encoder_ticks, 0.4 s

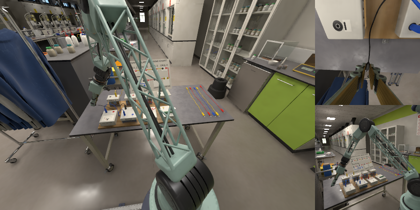R joints 16 38 104 56 30 81, 901 -102 87, 42 31 -86, -59 81 0, 12. Torso joints 25. Base. Camera 31 141 645, 46 -62 -63, -80 -60 0
2227,2478,3234,2684,2384,2967,12,25,0,0,2048

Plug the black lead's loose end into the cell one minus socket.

2197,2465,3150,2323,2470,3316,0,25,0,0,2048
